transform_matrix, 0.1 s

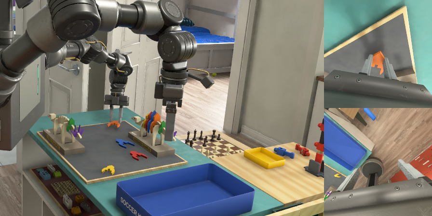R 566 -263 1164, 0 0 -100, 0 -100 0, 110. L 322 751 807, 3 -28 -96, 99 -9 6, 30. Camera 549 -1401 1577, 0 95 -30, 100 3 9
right matrix: 1.000 0.000 -0.001 0.566 0.000 -1.000 -0.001 -0.263 -0.001 0.001 -1.000 1.164; gripper: 0.110
left matrix: 0.106 0.994 0.027 0.322 0.955 -0.094 -0.281 0.751 -0.277 0.055 -0.959 0.807; gripper: 0.030

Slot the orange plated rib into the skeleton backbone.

right matrix: 1.000 0.000 0.000 0.566 0.000 -1.000 0.000 -0.263 0.000 0.000 -1.000 1.164
left matrix: 0.404 0.914 0.043 0.337 0.855 -0.361 -0.372 0.708 -0.324 0.187 -0.927 0.827; gripper: 0.019
